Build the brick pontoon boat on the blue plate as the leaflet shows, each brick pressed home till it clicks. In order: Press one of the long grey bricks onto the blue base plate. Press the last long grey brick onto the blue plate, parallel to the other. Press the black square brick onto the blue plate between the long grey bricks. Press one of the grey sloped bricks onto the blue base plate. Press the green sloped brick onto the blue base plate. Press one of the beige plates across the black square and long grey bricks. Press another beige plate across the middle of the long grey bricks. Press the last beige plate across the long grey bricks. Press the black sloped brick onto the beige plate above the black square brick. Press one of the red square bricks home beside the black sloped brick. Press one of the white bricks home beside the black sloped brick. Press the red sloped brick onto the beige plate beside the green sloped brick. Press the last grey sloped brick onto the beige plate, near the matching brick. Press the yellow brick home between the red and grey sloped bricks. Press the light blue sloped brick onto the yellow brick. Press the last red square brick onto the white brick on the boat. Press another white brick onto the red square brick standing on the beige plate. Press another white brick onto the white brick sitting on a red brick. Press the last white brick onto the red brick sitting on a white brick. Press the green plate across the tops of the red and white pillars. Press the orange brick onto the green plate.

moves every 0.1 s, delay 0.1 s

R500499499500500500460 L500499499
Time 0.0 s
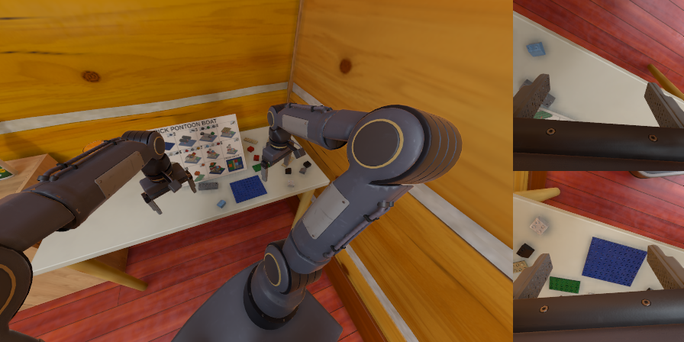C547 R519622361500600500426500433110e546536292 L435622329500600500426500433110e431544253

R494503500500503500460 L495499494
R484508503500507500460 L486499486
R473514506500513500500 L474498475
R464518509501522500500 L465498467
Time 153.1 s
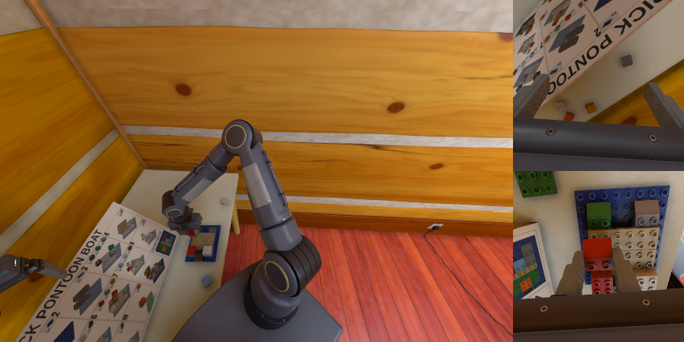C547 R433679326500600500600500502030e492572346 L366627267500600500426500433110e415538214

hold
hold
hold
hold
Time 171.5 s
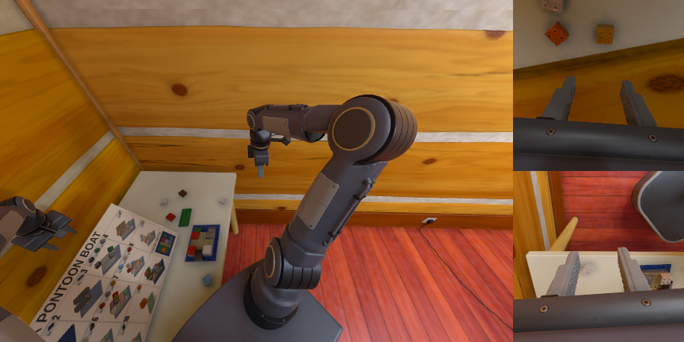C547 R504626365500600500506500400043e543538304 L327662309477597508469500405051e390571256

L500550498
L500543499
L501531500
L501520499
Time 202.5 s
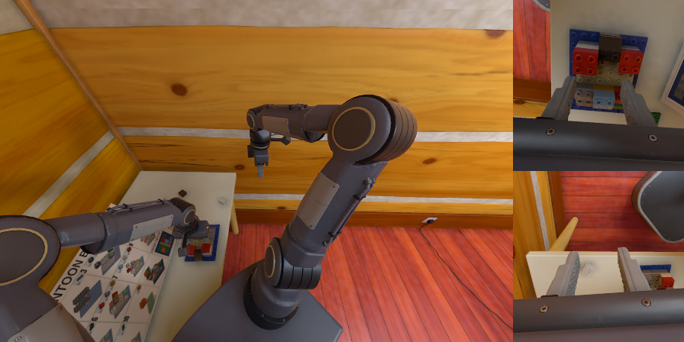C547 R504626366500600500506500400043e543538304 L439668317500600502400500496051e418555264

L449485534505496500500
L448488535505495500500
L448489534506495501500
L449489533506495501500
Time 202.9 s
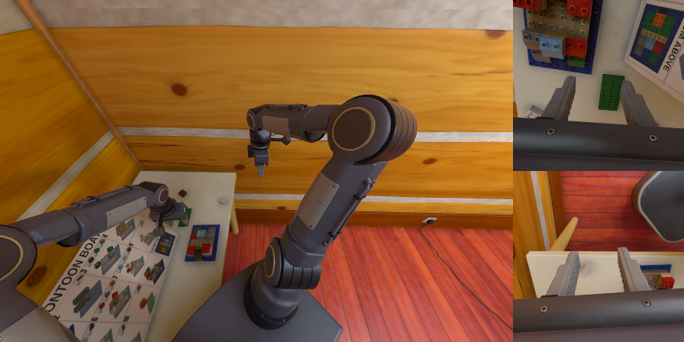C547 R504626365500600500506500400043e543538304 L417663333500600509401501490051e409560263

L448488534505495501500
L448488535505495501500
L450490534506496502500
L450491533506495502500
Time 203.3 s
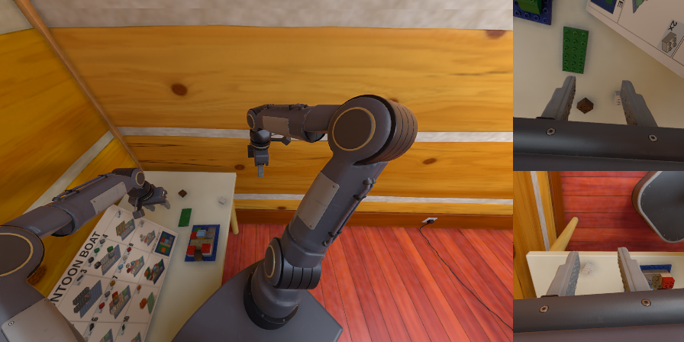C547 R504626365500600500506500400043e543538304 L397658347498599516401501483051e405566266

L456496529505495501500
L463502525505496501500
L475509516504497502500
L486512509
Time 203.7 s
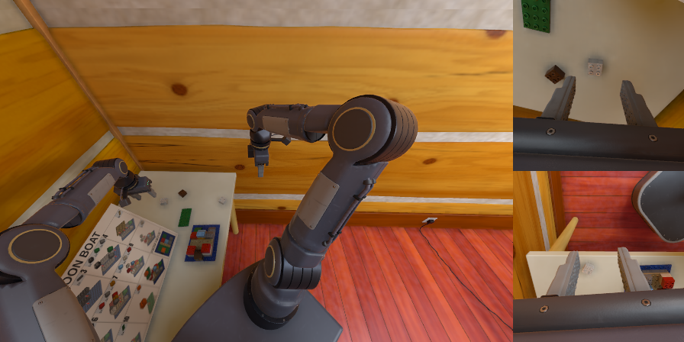C547 R504626365500600500506500400043e543538303 L379659359495597523403500477051e401580273

L495508503
L499502500
hold
hold
B503497499
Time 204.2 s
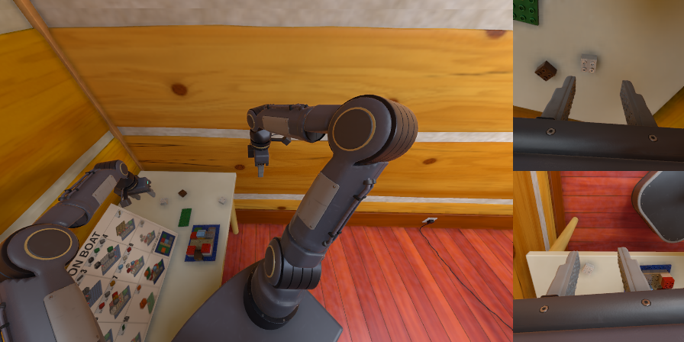C547 R504626365500600500506500400043e543538303 L377661361494597523403500476051e400582274

B513490497
B523482495
B527480494
B521484495
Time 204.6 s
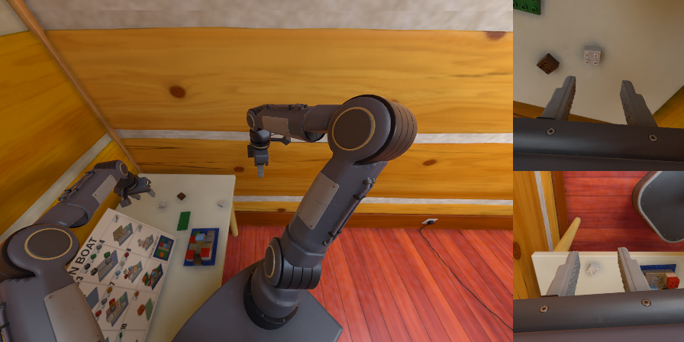C547 R504626366500600500506500400043e543538306 L377661361494597523403500476051e400583276

hold
hold
hold
hold
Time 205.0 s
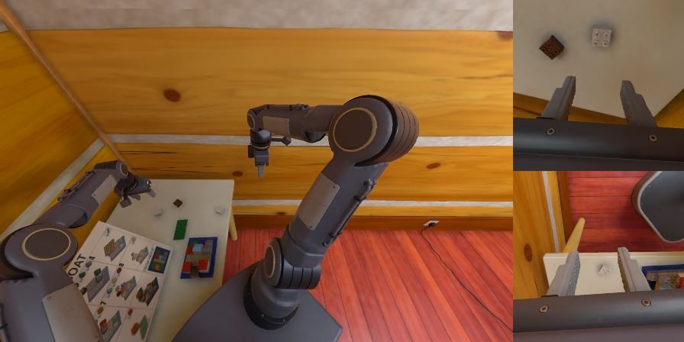C547 R504626365500600500506500400043e543537302 L378661360494597523403500476051e400581273

hold
hold
hold
L500500498
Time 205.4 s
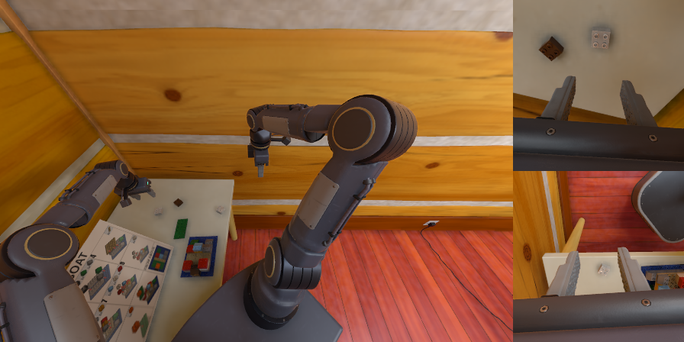C547 R504626365500600500506500400043e543538303 L377661360494597523403500476051e400582274

L500509499
L500520499
L500532498
L499538498
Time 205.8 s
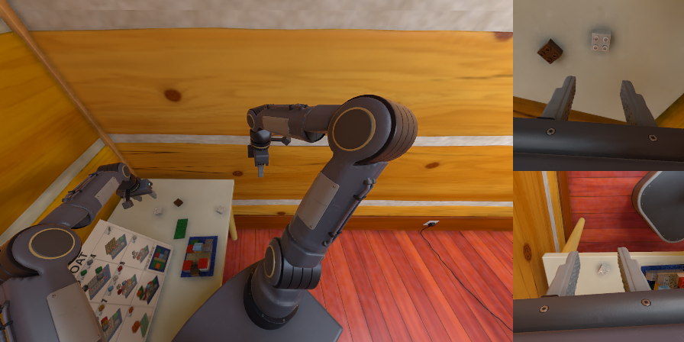C547 R504626365500600500506500400043e543538304 L377667361494597523403500476051e400586275

L499537499
L500532499
L500524499
L500517499
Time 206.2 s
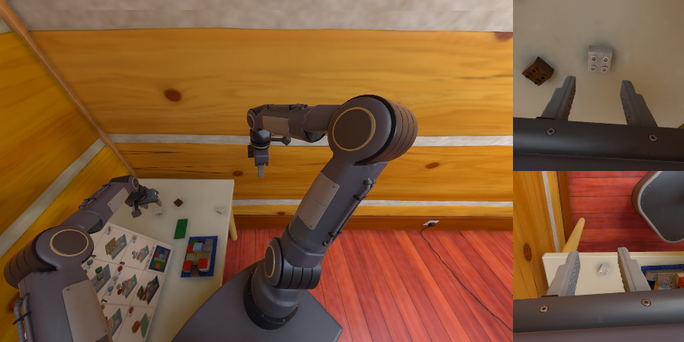C547 R504626365500600500506500400043e543538303 L377683360494597523403500476051e399594278

L500508499
hold
hold
hold
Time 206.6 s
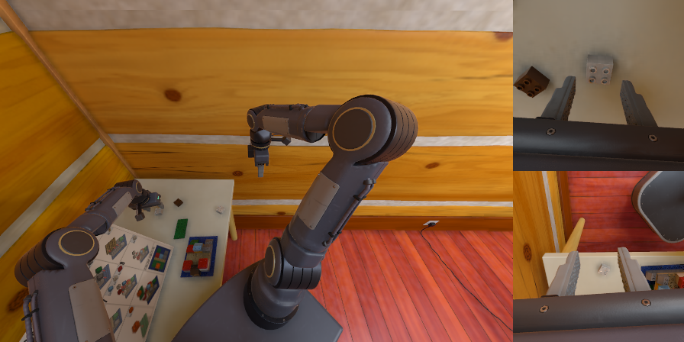C547 R504626365500600500506500400043e543538303 L377687361494597523403500476051e399595278

hold
L500507499
L500515499
L500517499
L500514499
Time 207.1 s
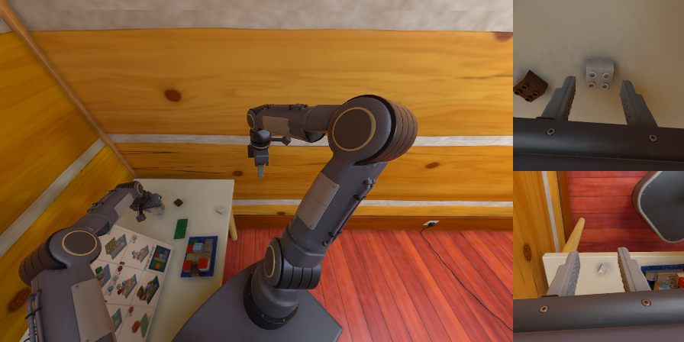C547 R504626365500600500506500400043e543538304 L377691361494597523403500476051e399599279

L500508498
hold
hold
L500499499501501500460
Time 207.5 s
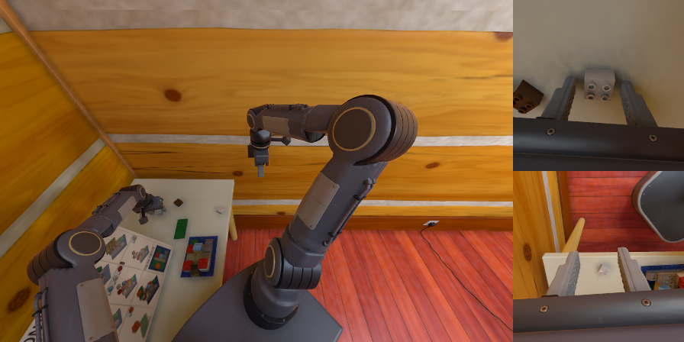C547 R504626365500600500506500400043e543538303 L377694360494597523403500476051e399600280

L500499499501501500460
L500499499500500500460
hold
L500499499500500500460
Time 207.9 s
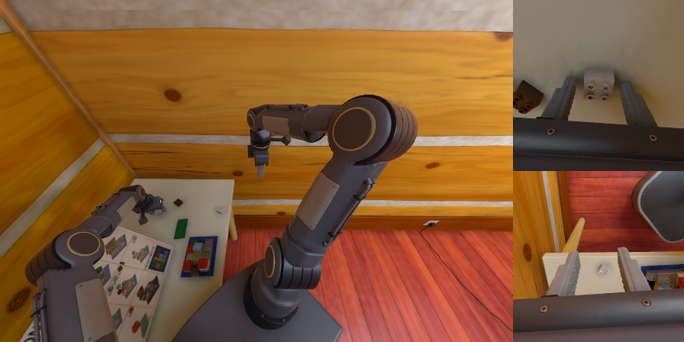C547 R504626365500600500506500400043e543538304 L377694361494597524403500477041e398600279

L500499499500500500466
hold
hold
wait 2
L502489497500499500500
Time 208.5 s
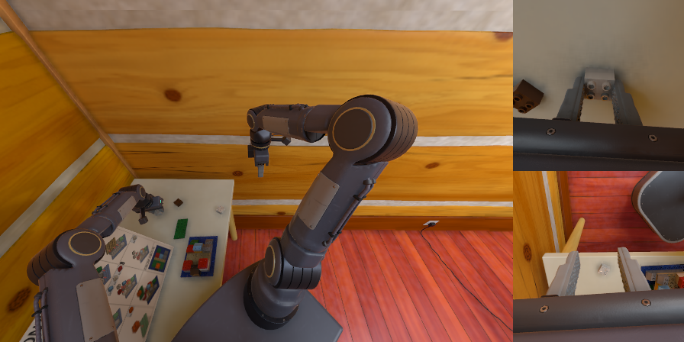C547 R504626365500600500506500400043e543538303 L377694361494597523403500477030e399600279

L505478493500498500500
L514473483500493500500
L524474472500487500500
L532478463500481500500
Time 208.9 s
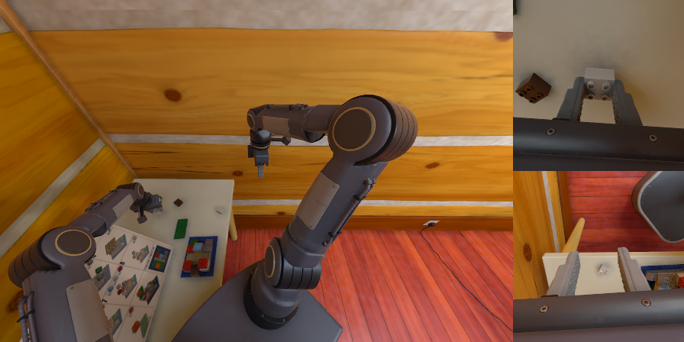C547 R504626365500600500506500400043e543538303 L380687357493597523404500472030e399590277

L536483458500477499500
L538486455500474499500
L538487454499473499500
L539487454499473500500
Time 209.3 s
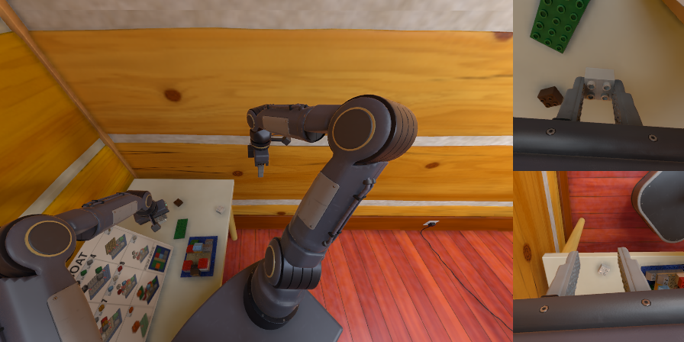C547 R504626365500600500506500400043e543538304 L397678338485597520421501438030e416563271

L539487454499473500500
L539488455499473500500e544474488
L538489455499473500500
L539489454500472500500
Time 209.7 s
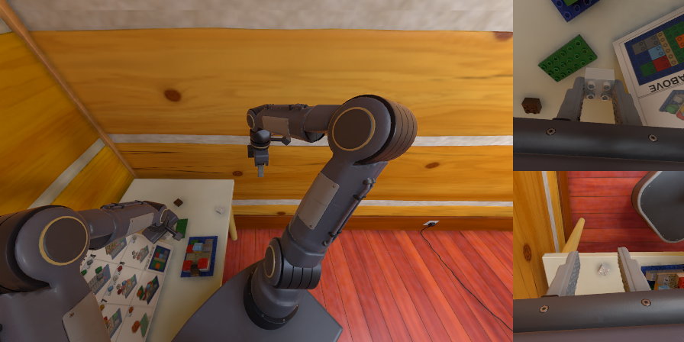C547 R504626365500600500506500400043e543538304 L413673318479597512452500412030e436551265

L537491457500473500500
L533496461499475500500
L527502468499478499500
L518508478500484499500
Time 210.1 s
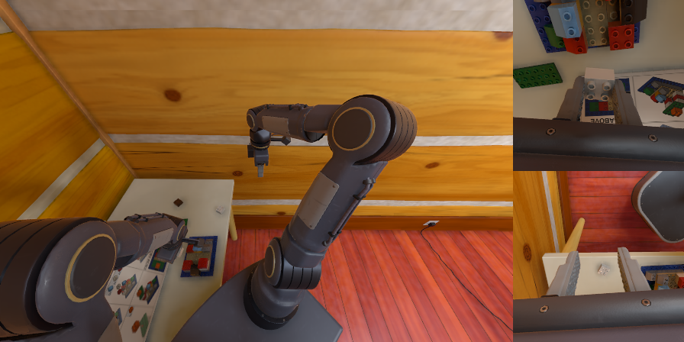C547 R504626366500600500506500400043e543538304 L428670301475597503489500401030e452546259

L510511488500490500500
L504508494
hold
hold
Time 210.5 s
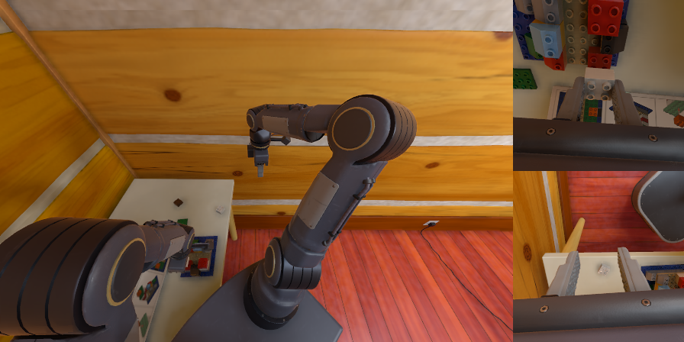C547 R504626366500600500506500400043e543538304 L432674296475597499502500400030e456547261

L500500499
hold
hold
L500505499500499500500
L501511499
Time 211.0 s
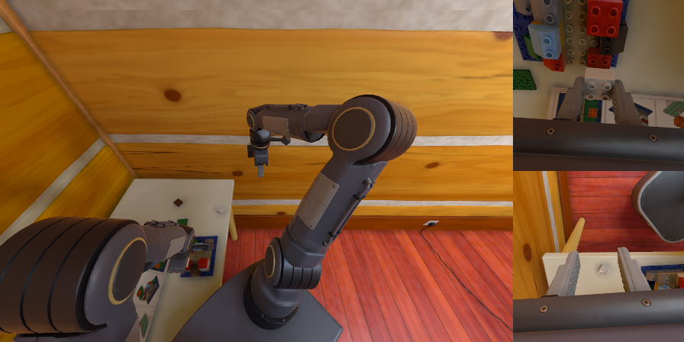C547 R504626366500600500506500400043e543538304 L432674296476597500502500400030e456548262

L501512500
L500510499
L500507499
L500505499
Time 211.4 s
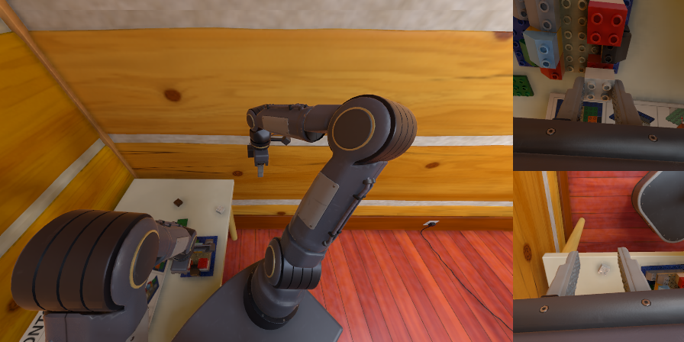C547 R504626366500600500506500400043e543538304 L432679296476597499503500400030e457551266

L500504499
L500504499
L500505499
L500508499
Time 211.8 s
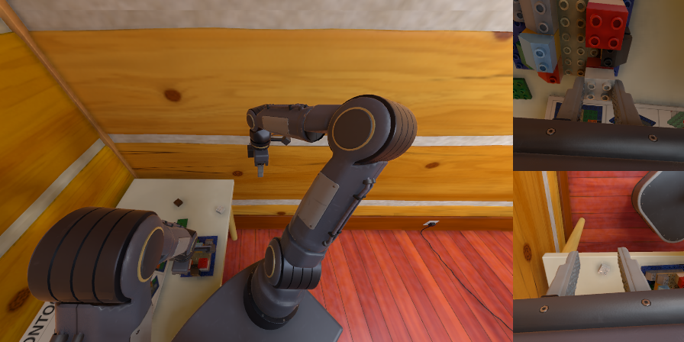C547 R504626366500600500506500400043e543538304 L432680297475597499503500400030e458552267

L499510499
L499510499
hold
hold
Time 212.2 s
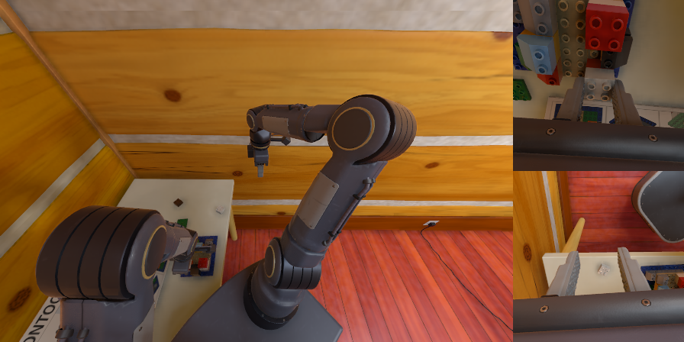C547 R504626366500600500506500400043e542538305 L432681297475597499503500400030e458553268

L499506498
L500502498
L500501498
hold
hold
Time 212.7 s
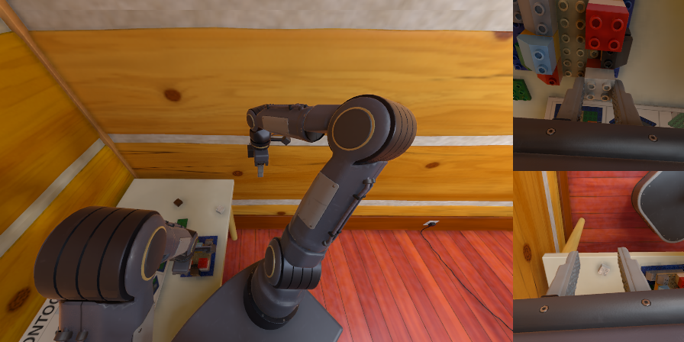C547 R504626366500600500506500400043e543538304 L432681297475597499503500400030e458552267

hold
L500500498500500499513
hold
hold
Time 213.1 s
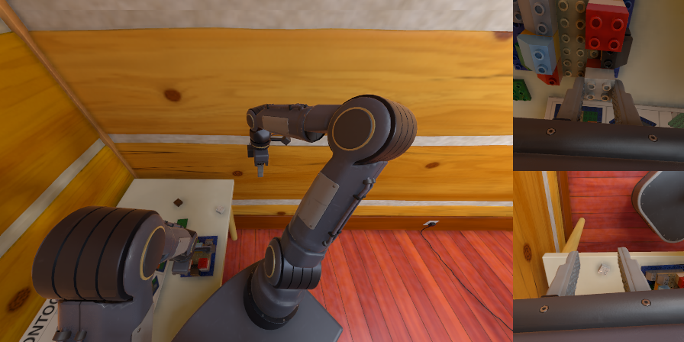C547 R504626366500600500506500400043e543538304 L432681296476597499503500400031e457552267

hold
L500499499
hold
hold
hold
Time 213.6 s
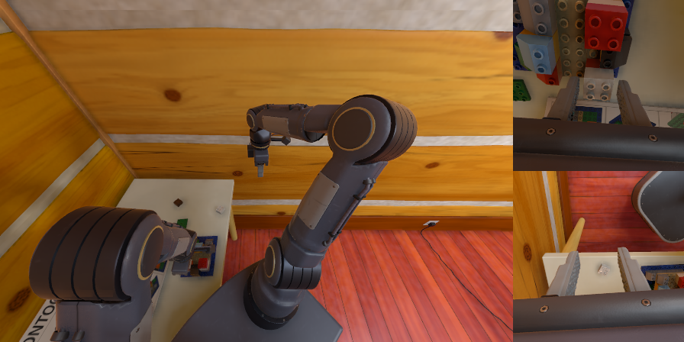C547 R504626366500600500506500400043e543538304 L432681296476597499503500400043e457552267

L500488499501500500508
L501477501
L504476510500502499500
L507482523500504498500
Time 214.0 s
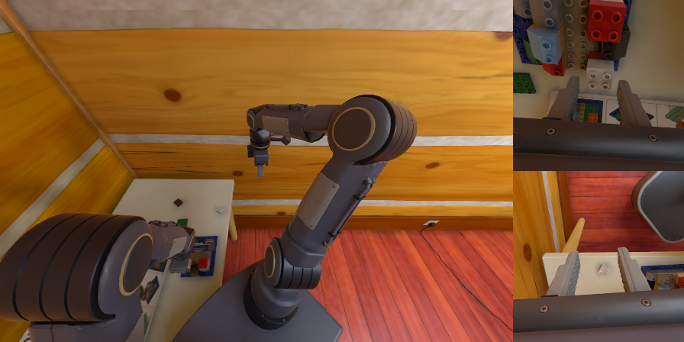C547 R504626366500600500506500400043e543538304 L433674298477597500502500400051e456548262

L512491539500507497500
L516499551500510496500
L518505556499511495500
L519508557499512494500
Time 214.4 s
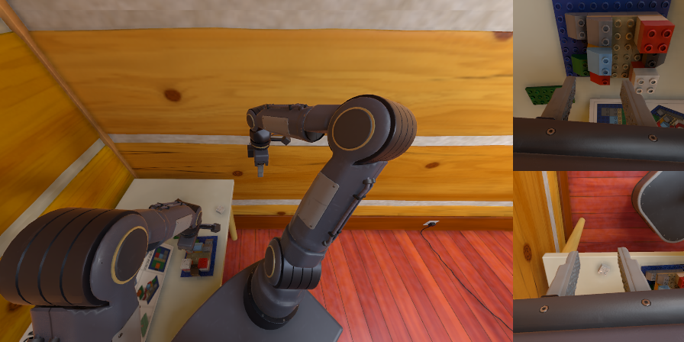C547 R504626366500600500506500400043e543538304 L438672316482598502490500400051e453551266

L519509557500513494500
L519509557500513494500
L519510557499513494500
L518512554499512494500
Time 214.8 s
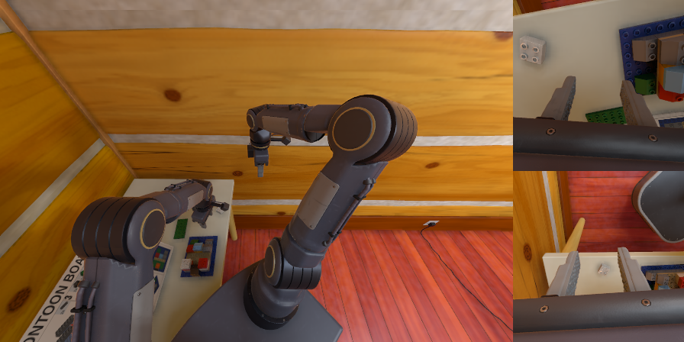C547 R504626365500600500506500400043e543538304 L448677344492600502469499405051e448569282

L516515547499512494500
L512517536499510495500
L508517524500507497500
L504515512501505498500
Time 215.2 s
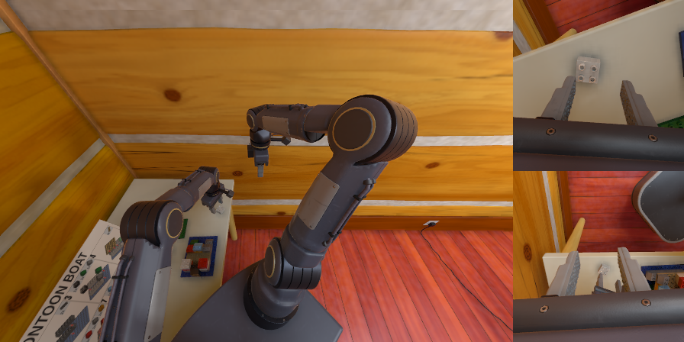C547 R504626365500600500506500400043e543538303 L454683360499600500456499410051e447585290

L501509504
hold
L501499500500500500500
hold
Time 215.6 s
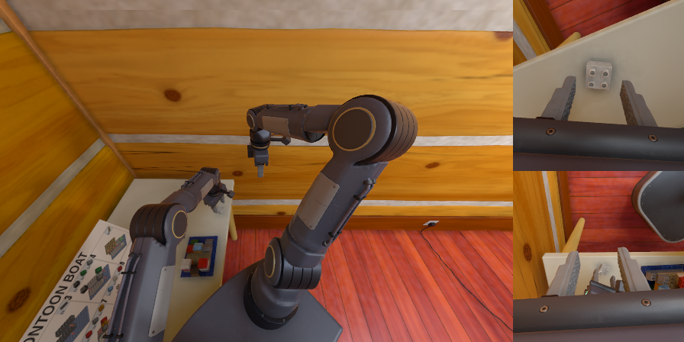C547 R504626365500600500506500400043e543538303 L454687362500600500454500411051e447591293

hold
L500507498
L500515498
L500518499
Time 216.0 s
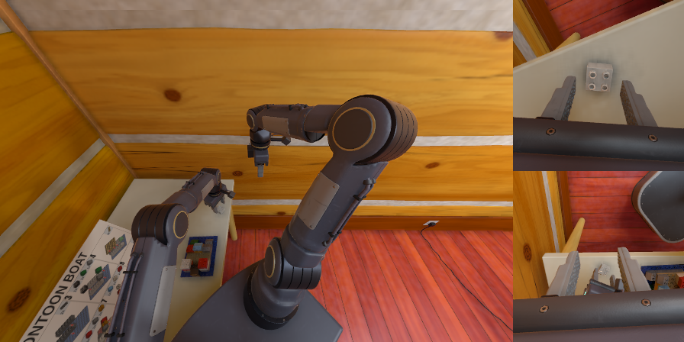C547 R504626365500600500506500400043e543538304 L454690362500600500454500411051e447594294

L500514499
L500509498
hold
hold
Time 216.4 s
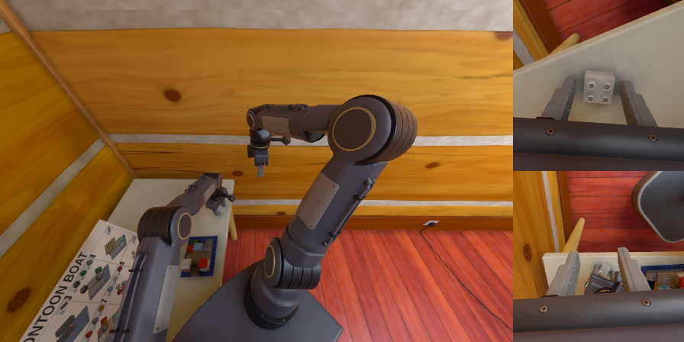C547 R504626365500600500506500400043e543538303 L455695362500600500454500411051e447596294

L500498499500500500460
L500499499500500500460
L500499499501500500460
hold
L500499499500500500460
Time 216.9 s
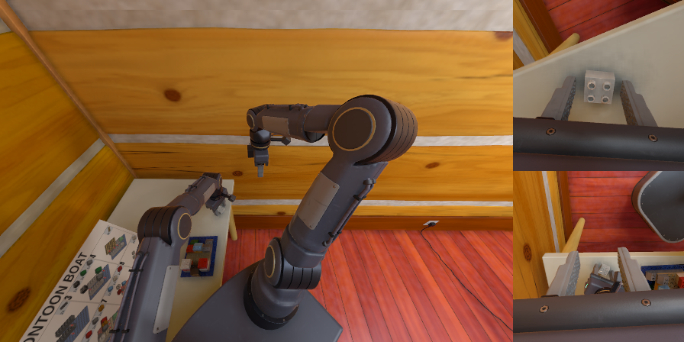C547 R504626365500600500506500400043e543538303 L455694362500600500454500411043e447596294

L500499499500500500465
hold
hold
hold
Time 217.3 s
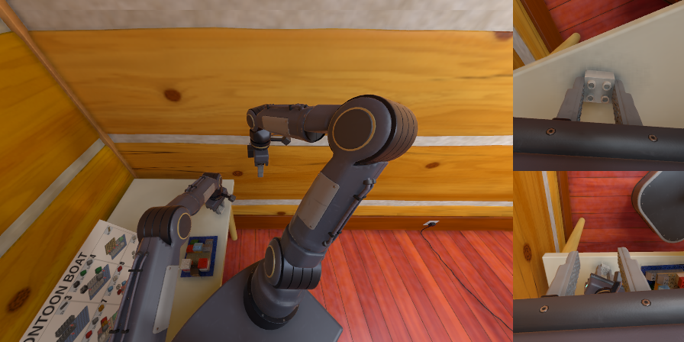C547 R504626365500600500506500400043e543538303 L455694362500600500454500411030e447596294

hold
L499488498500501500500
L498475494500503500500
L495466483500507500500
L492464471500511500500e485453482
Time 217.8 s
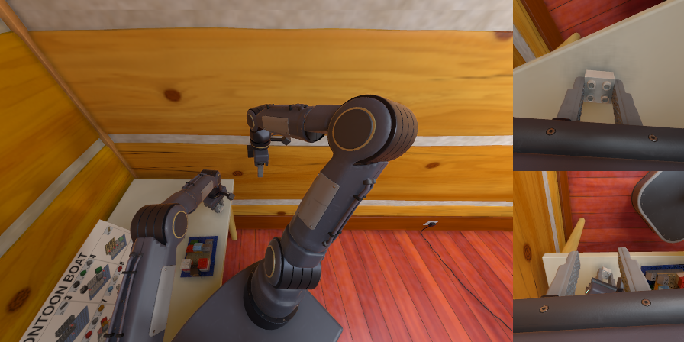C547 R504626365500600500506500400043e543538303 L453686359500600500449500414030e445587291

L487469458500517500500
L484477449499522500500
L482482443499524500500
L482486442499525500500
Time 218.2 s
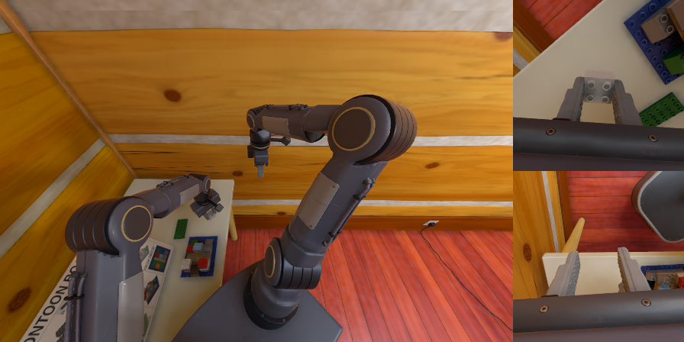C547 R504626365500600500506500400043e543538304 L448676342500600501429501430030e438570283

L482489442500525500500
L482490443500524500500
L482490443499524501500
L482492445499524501500
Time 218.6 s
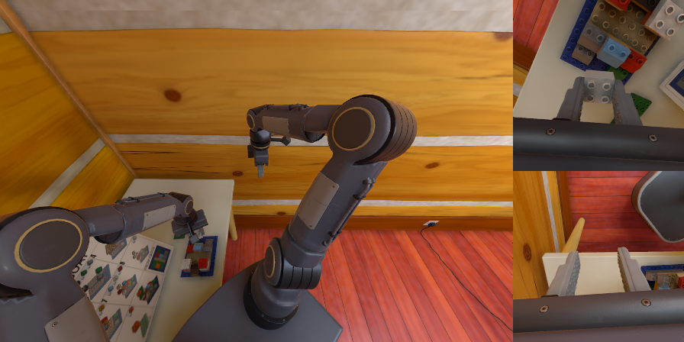C547 R504626365500600500506500400043e543538304 L440671318500600501408501461030e428555268

L485497452499523500500
L488503460499520500500
L491508472500514500500
L495511485500508500500
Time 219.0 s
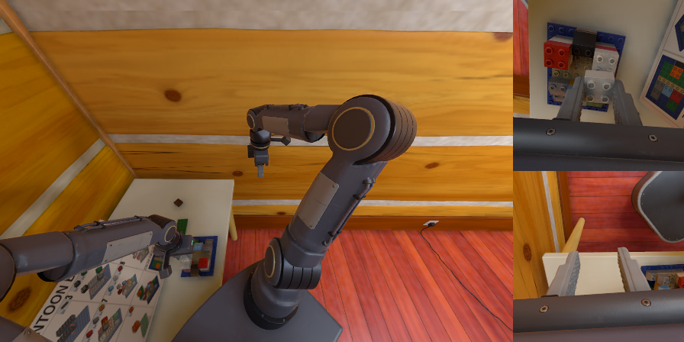C547 R504626366500600500506500400043e543538304 L434671299500600501400500492030e420548256

L498508493499504500500
hold
L500500499
L500500499501500500500
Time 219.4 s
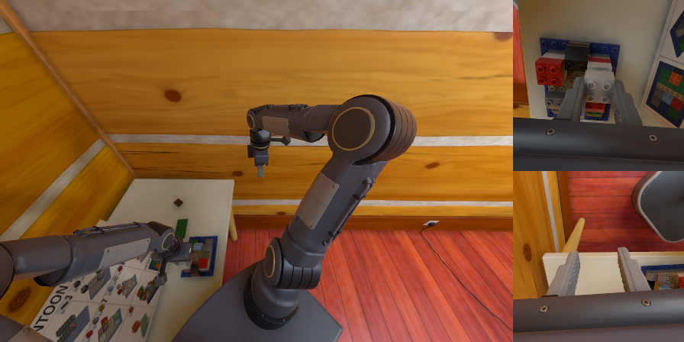C547 R504626366500600500506500400043e543538304 L433674296500600500400500497030e419549256

hold
hold
L500502499
L500504500
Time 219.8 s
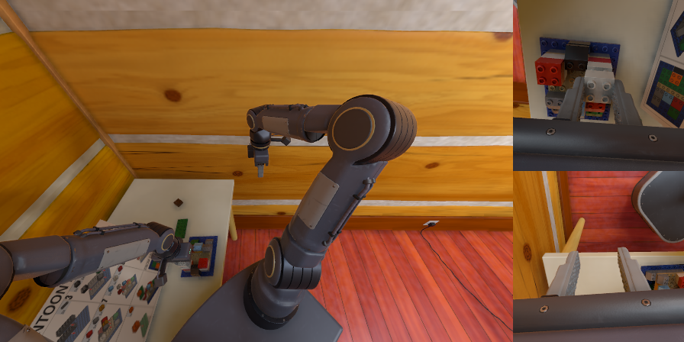C547 R504626366500600500506500400043e543538304 L433674296500600501400500497030e419549256

L500505500
L500504499
L500504499
L500504499
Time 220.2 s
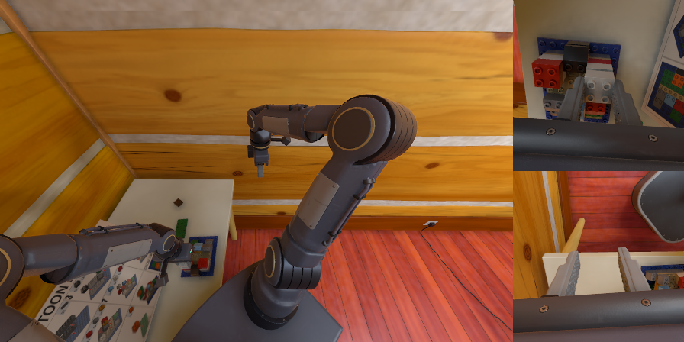C547 R504626366500600500506500400043e543538304 L433676297500600501400500497030e419550258

L500505499
L500508499
L500510499
L500510499
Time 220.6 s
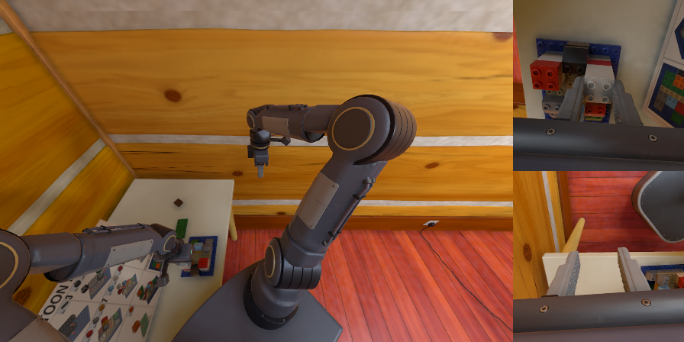C547 R504626366500600500506500400043e543538305 L432677297500600500400500497030e419551259

hold
hold
L500506499
L500502499
L500501499
